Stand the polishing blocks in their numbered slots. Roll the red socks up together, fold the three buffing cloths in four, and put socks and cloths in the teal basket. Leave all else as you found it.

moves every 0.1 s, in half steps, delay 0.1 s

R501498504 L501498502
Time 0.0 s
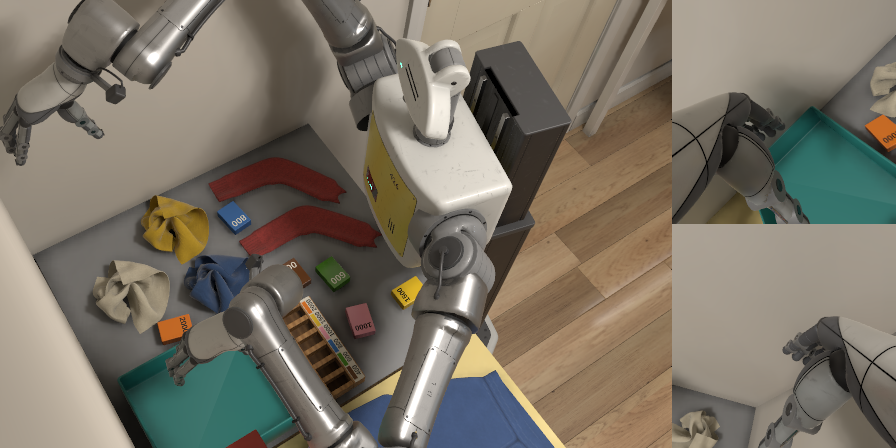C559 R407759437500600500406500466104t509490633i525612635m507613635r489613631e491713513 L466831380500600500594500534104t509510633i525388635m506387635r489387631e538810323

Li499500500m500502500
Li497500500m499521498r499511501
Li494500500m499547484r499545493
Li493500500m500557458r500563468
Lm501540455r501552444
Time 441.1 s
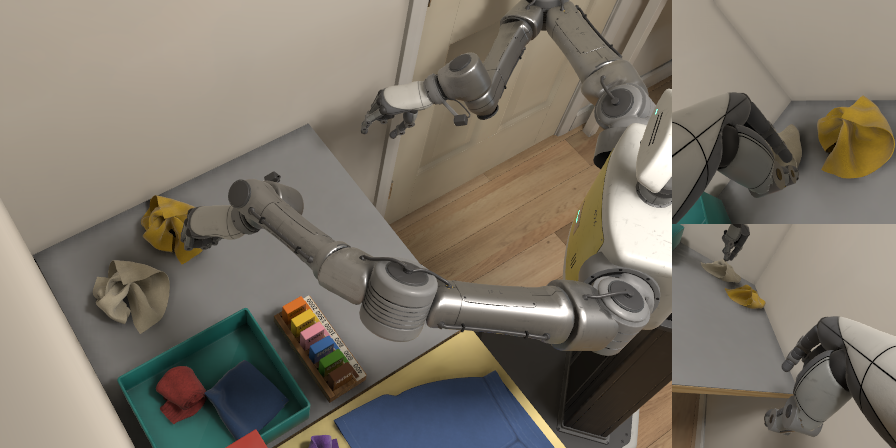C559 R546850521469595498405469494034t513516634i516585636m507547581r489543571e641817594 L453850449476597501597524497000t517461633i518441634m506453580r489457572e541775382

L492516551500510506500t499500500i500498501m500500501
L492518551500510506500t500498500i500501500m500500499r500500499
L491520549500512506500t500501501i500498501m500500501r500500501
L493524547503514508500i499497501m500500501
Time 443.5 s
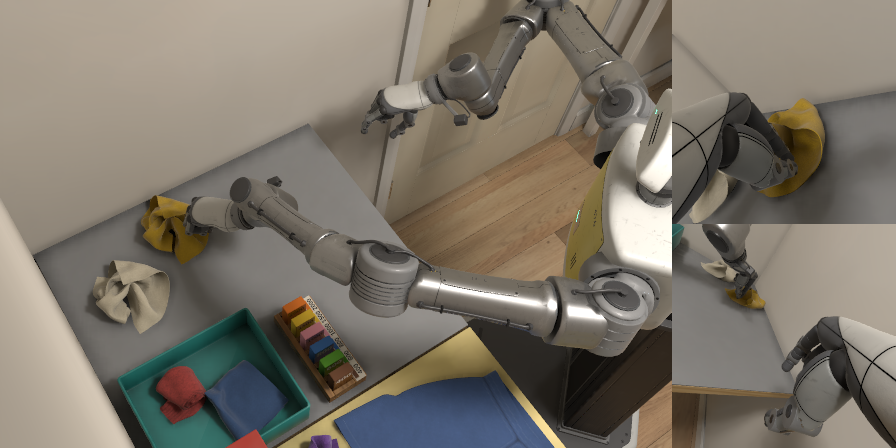C559 R546850521469595498405469494034t513516634i516585636m507547581r489543571e641817594 L449872469470595505594531483000t517456634i518443636m507453573r489456566e538793400

L499502498i501504499
L496508499
L496512501501500502500
L498510501
L502504499
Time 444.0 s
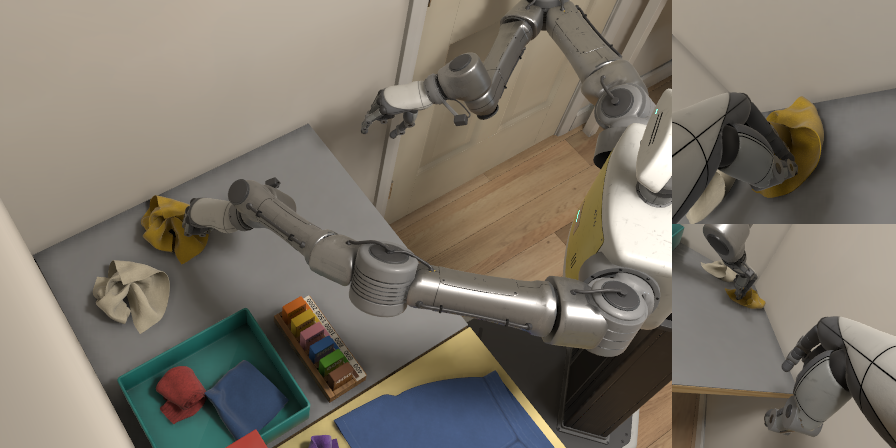C559 R546850521469595498405469494034t513516634i516585636m507547581r489543571e641817594 L448873469470595505594531483000t517456634i518443636m507453573r489456565e538795401

L503500497i500503499
hold
Lt501497499
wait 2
L501500497
L501502497
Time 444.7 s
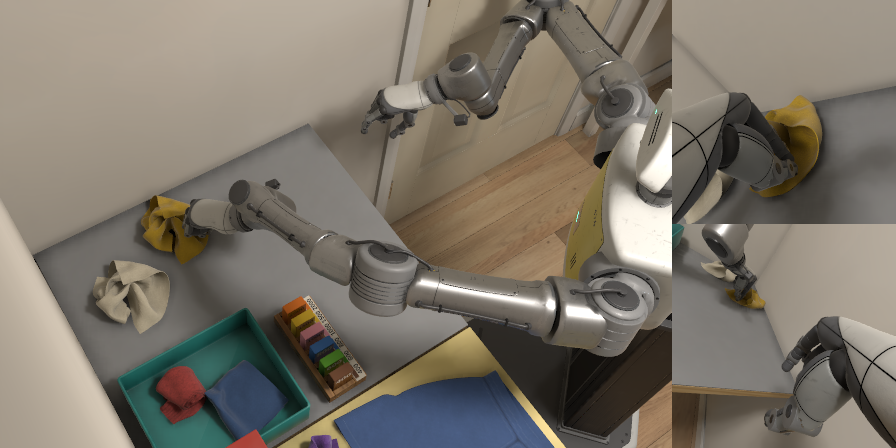C559 R546850521469595498405469494034t513516634i516585636m507547581r489543571e641817594 L448874469469595505593531483000t517456634i518443636m507453573r489456565e538796401

L501504497
Lt501494498i501505498m500500501
L501502497t502487496i502513495m501500500
Lt504480492i504520491m500500498r500499498
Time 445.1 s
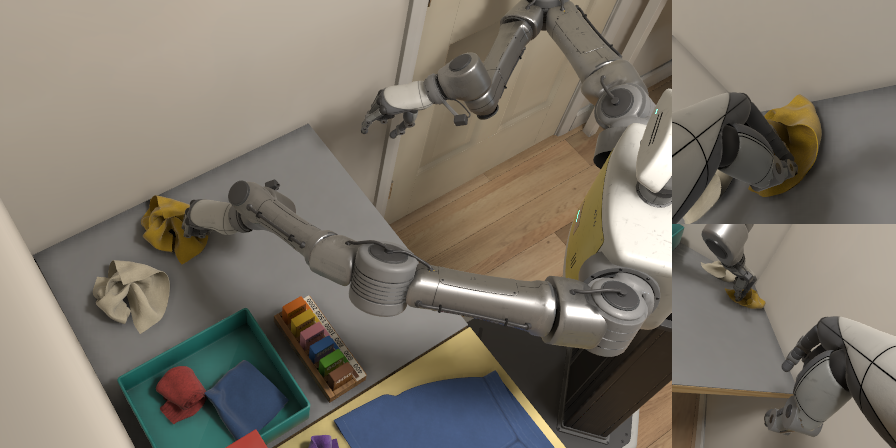C559 R546850521469595498405469494034t513516634i516585636m507547581r489543571e641817594 L448875469469595505593531483000t517456634i518443636m507453573r489456565e538796401

Lm500500497r500499497
L506500500m500500497
L513500502t504481493m500499497r500499498
L516502503r500499498
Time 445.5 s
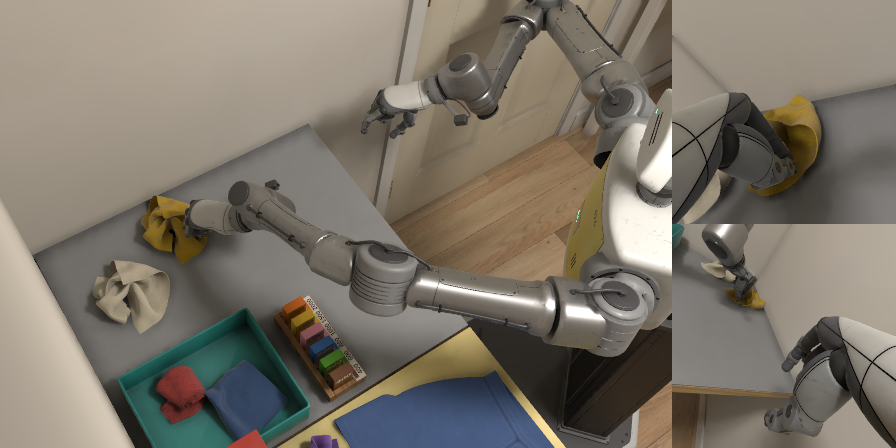C559 R546850521469595498405469494034t513516634i516585636m507547581r489543571e641817594 L448875469469595505593531483000t518454633i518444635m507453571r489455562e538796402

L518504504t502481493i504521491m500499498
L520504504t502481493
L523504505t502482493
L523504507t501482493
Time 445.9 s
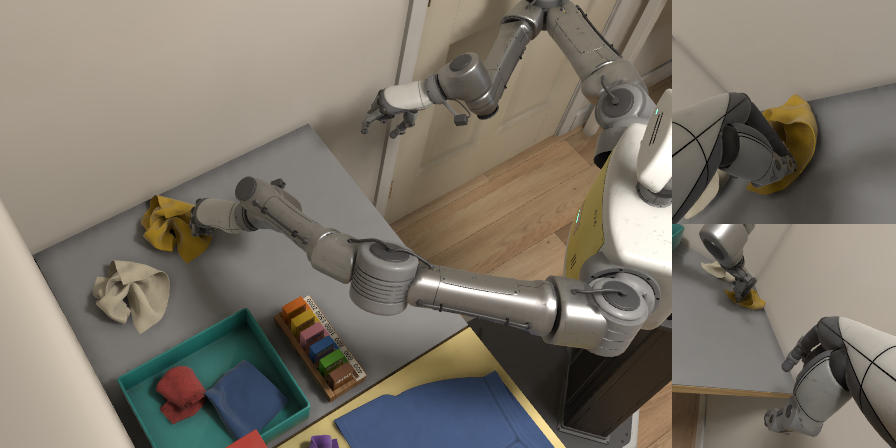C559 R546850521469595498405469494034t513516634i516585636m507547581r489543571e641817594 L451875470469595505593532483000t518452634i518442636m507451568r489454560e538795401

L526506508t501483492
L528508508t502483492
L528508508t501483492
L530508507t501484493
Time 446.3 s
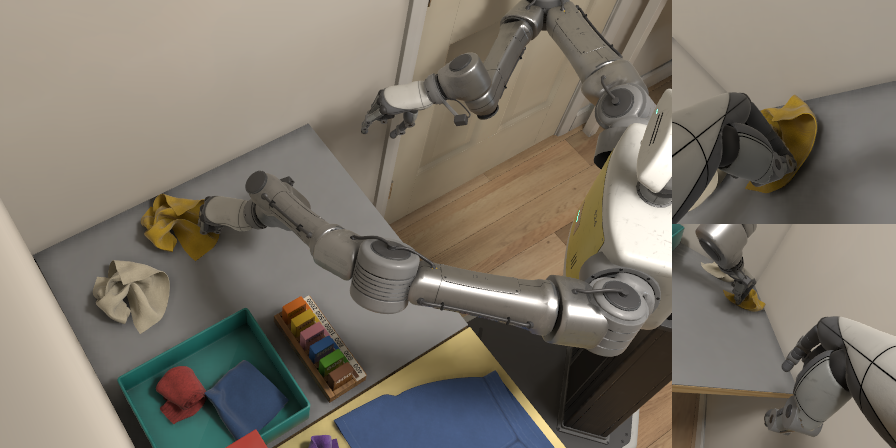C559 R546850521469595498405469494034t513516634i516585636m507547581r489543571e641817594 L456875472469595505593532483000t518451633i518441636m507451568r489454560e538793401

L530508509t501484493
L530510509t501484493
L530510509t501484493
L532510508t501484493
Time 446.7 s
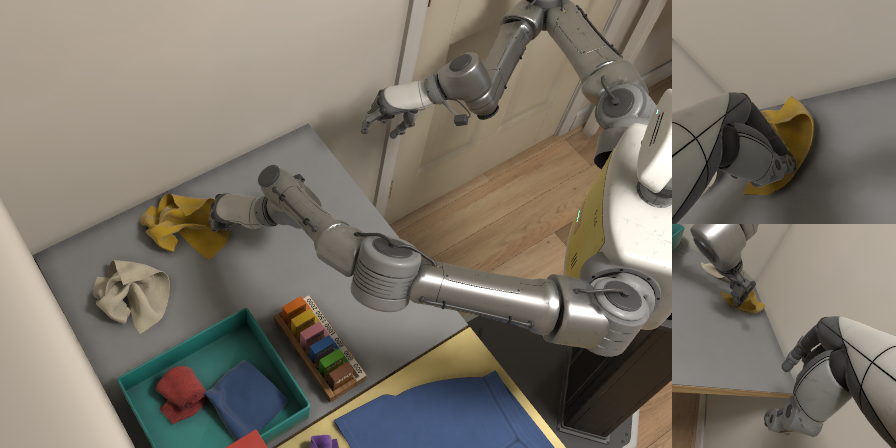C559 R546850521469595498405469494034t513516634i516585636m507547581r489543571e641817594 L461876474468595505593532483000t518450633i518441636m507451568r489454560e539791401

L533510510t501484493
L533512510t501484494
L533512510t501484494
L535512509t501485494
